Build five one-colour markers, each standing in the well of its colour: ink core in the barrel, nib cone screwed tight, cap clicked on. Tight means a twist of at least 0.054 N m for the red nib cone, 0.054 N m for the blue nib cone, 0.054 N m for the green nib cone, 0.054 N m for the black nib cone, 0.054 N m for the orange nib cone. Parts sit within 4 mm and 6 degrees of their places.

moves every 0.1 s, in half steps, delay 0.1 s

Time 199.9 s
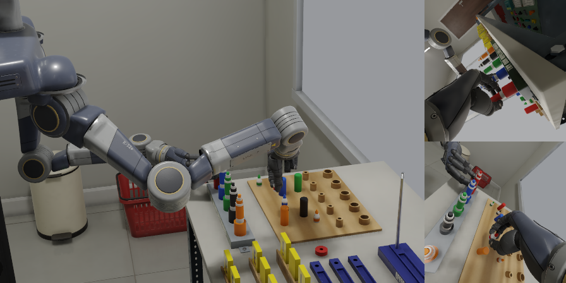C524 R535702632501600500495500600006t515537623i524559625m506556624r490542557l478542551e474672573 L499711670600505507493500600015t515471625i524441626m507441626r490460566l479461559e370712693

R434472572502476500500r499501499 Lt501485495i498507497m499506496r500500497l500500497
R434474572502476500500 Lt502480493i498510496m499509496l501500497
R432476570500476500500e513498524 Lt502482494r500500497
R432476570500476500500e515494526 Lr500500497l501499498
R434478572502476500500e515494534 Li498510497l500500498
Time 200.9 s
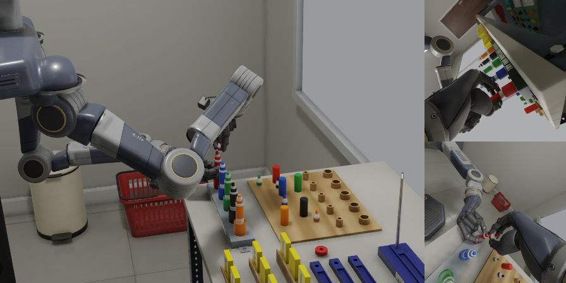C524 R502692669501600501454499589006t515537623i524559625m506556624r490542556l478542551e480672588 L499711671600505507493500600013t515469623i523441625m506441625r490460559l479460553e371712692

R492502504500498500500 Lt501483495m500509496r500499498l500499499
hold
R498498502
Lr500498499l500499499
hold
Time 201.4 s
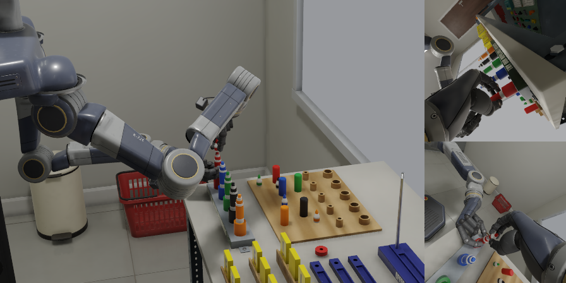C524 R501693671500600501453499588006t515537623i524559625m506556624r490542556l478542551e479673590 L499711671600505507493500600013t515469624i523441625m506441625r490459557l478459552e370712692

hold
R496504502t502514495m500494498r500501500
R496508504t502513495m500495498
R498508504t502512496
R498506502500498500500i498491497
R498506500500490500500m500496498
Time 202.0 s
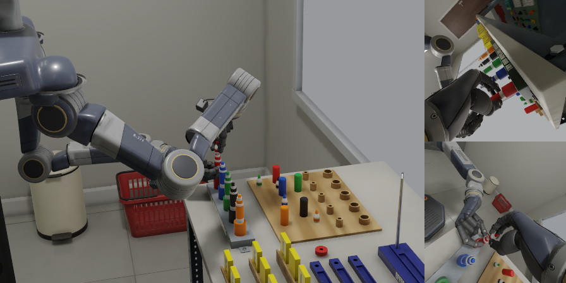C524 R501695672500600501453499588006t515536623i524559625m506557625r490543556l478542551e479673590 L499711671600505507493500600013t515469624i523441625m506441625r490458556l478458551e370712692

R498504500500480500500t502512496
R498502500500468500500
R498500502500456500500e519470529
R498500502500446500500
R498500502498442500500
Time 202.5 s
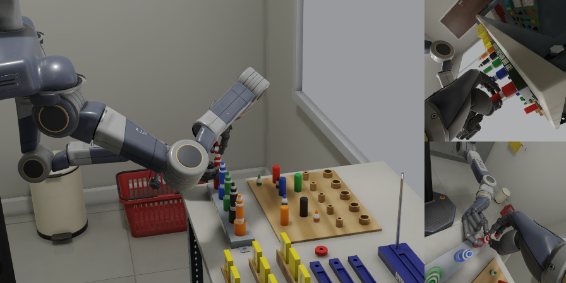C524 R501696672500600501429499570007t516536623i524559625m506556625r490543556l478542551e482670595 L499711671600505507493500600013t515469624i523441625m506441625r490458556l478458551e370712692

R498502502498444500500
R496502502500450500500e515462544
R496502502500462500500e513460528
R498500500500476500500e511466518
R498498500500488500500
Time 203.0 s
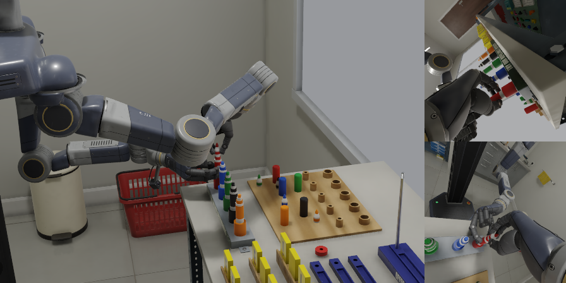C524 R501696672498600500405498532007t516536624i524559625m506556624r490543556l478542551e486660606 L499711671600505507493500600012t515469624i523441626m506441625r490458556l478458551e370712693

hold
hold
Rt501511496m500497499
hold
R498500498502510500500
R498500496504526498500
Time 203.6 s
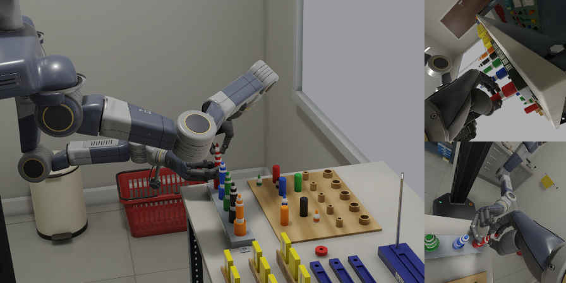C524 R501696672498600501405498530007t516536623i524559625m506557625r490543556l478542551e487658607 L499711671600505507493500600012t515469624i523441626m506441625r490458556l478458551e370712693

R500500494502558498500e490530436
R500500494502592498500
R498500494502608498500
R496500496502610498500e459546415
R494500498500608500500
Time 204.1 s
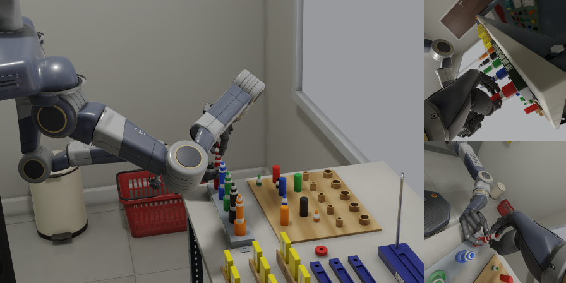C524 R501697671502600502450499586007t515536623i524559625m506557625r490543556l478542551e482668589 L499711670600505507493500600013t515469624i523441625m506441625r490458556l478458551e371712692

R494500500500606500500
R494500500502602498500
R492500500502600498500
R492500500500600498500
R494500502500600498500e511508538
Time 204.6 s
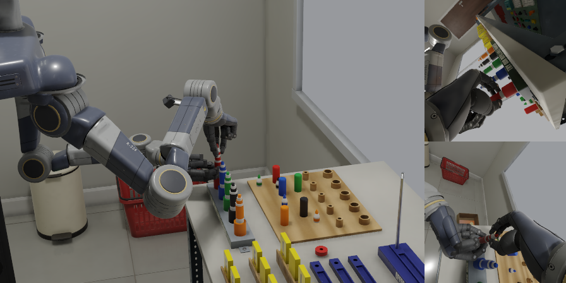C524 R500697671504600500545498589007t515536623i524559625m506557625r490543556l478542551e473676577 L499711670600505507493500600012t515469624i523441625m506441625r490458556l478458551e371712692

R496500504500602498500
R496498504500606498500
R496498504500596498500e521496591
R496500504500574500500
R496500502500558500500
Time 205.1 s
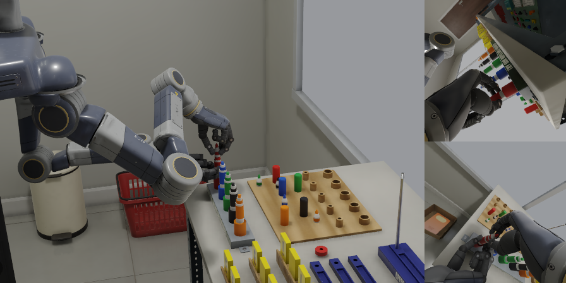C524 R500696671504600497598496518007t515536623i524559625m506557625r490543556l478542551e477678594 L499711671600505507493500600012t515469624i523441626m506441625r490458556l478458551e371712692

R496500502498552500500t502506499i498494498m500497499e521466549
R496500504498554500500t502507498i498493498e553396534
R498500504500560500500t502507498i498494498e561350534
R498500502500564500500t502508497m500496498e539358547
R498498502500570500500t502510497i498493497e516384558
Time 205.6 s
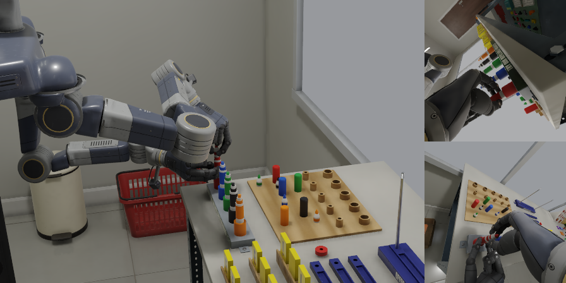C524 R499697672503600495593496464008t515536624i524559625m506558625r490543556l478542551e487659607 L499711671600505507493500600012t515469624i523441626m506441625r490458556l478458551e370712693

R500500502502586500500t502512496i498492497m500495498e500396570
R500500500502594500500e488414570
R500496500502562500500e489454544
Rm500496498
Rt502510497i499494498m500497499
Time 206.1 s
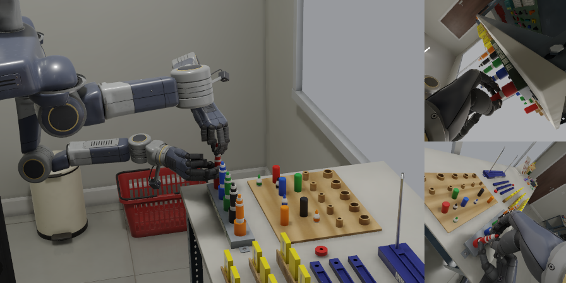C524 R500696672500600495552496414007t515535624i523558625m506557625r490543556l478542551e487634623 L499711671600505507493500600012t515469624i523441626m506441625r490458556l478458551e371712692

Rt501507498i499495498m500498499
hold
R496500500500500500500
R498500500502498500500t501504499i500497499m500499499e500492498
R498500498508492500500t500501500i500500501m500500501e502474488
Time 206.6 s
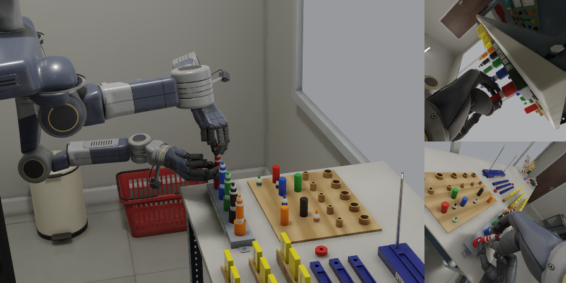C524 R500697672500600496552496415008t515535624i523559625m506557625r490543556l478542551e487634623 L499711671600505507493500600012t515469624i523441626m506441625r490458556l478458551e371712692

R498500496510480500500t500499500i500502500m500501500e501460480
R498500498504466500500t500497500i499503500m500503500e499458480
R498498500500444500500t500497500i500503500m500504500
R496498500500416500500e504466446
R496500498500400500500m500504500r500499502l500499501
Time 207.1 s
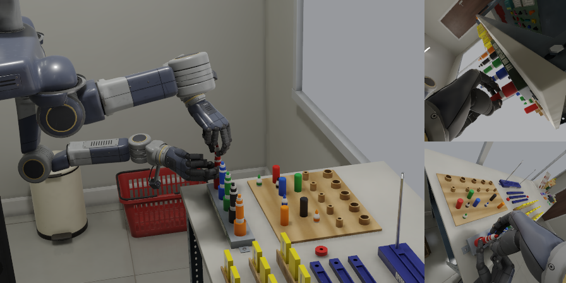C524 R500697672500600500579500439015t515532624i523562625m506561625r490543556l478542551e487625617 L499711671600505507493500600012t515469624i523441626m506441625r490458556l478458551e371712692

R496498496500396500500t500499500i500501500r500498506l501498505
R496498496500396500500t500498500i500501500r500499504l500499503
R498498498500396500500i500501500r500497504l501498505e489488394
R498498498502402500500r500498504l501499504
R500496498502414500500e480494417 Li499511496m500508497
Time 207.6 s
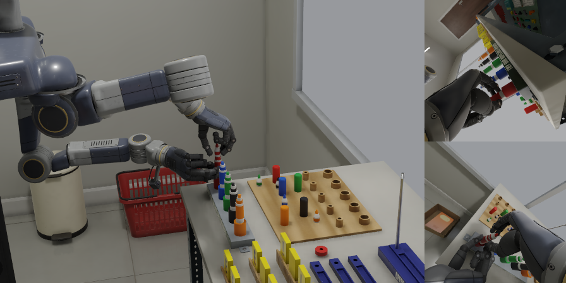C524 R499697671500600499594500534020t515530624i523564625m506564625r490540562l478539556e487619592 L499711671600505507493500600012t515469624i523441626m506441625r490458556l478458551e371712692

R500496500500424500500e484514430
R500498500500430500500r500501501l500500501
R502500500502436500500r500501501
R502498500502440500500r500501501
R500498500500440500500r500500501
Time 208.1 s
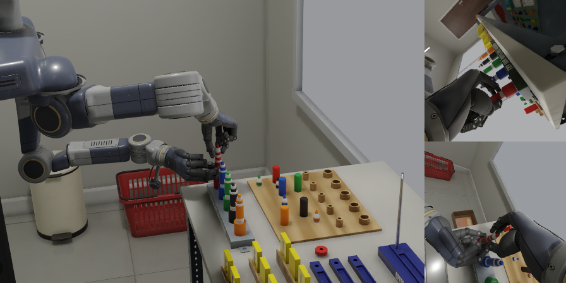C524 R500697671500600500551500586020t515529624i524564625m506564625r490540565l479539559e482621574 L499711670600505507493500600012t515469624i525441626m507441626r490458556l478458551e371712692

R500498502500440498500e503572482
R500500502500438498500
R498500500500436500500
R498498500500426500500
R498498502498414498500
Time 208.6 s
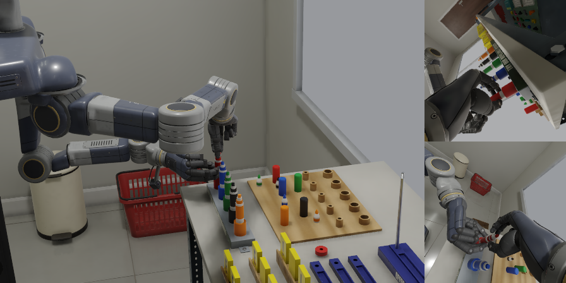C524 R500697671500600500493500600020t515529624i524564625m506564625r490540566l479539559e482637571 L499711670600505507493500600012t515469624i525441626m507441626r490458556l478458551e371712692

R498500502498406498500e524536573
R500500502500400500500e525514587
R498500504500396500500
R496498504500394498500e517492614
R494498502498418498500
